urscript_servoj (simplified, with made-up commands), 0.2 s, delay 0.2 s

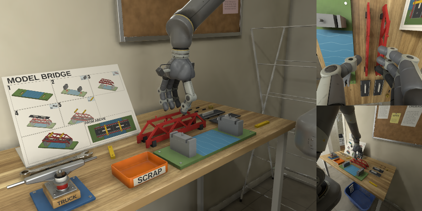R joints 6 23 26 110 -31 52 19, 569 133 123, 10 -1 -99, 99 -6 10, 39, tips 0 -32 175, 30 30 178, 0 30 178, -30 30 178. Torso joints 793. Camera -58 759 370, 73 -63 -27, -66 -75 -4
servoj([0.1133, 0.4004, 0.4598, 1.9190, -0.5414, 0.9125, 0.3302])
rq_move(189)
set_thumb([0.000, -0.032, 0.175])
set_index([0.030, 0.030, 0.178])
set_middle([0.000, 0.030, 0.178])
set_ring([-0.030, 0.030, 0.178])
set_torso([0.793])

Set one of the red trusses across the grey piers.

servoj([0.0980, 0.4321, 0.4435, 1.9339, -0.5510, 0.8602, 0.3687])
rq_move(207)
set_thumb([0.000, -0.027, 0.175])
set_index([0.030, 0.025, 0.178])
set_middle([0.000, 0.025, 0.178])
set_ring([-0.030, 0.026, 0.178])
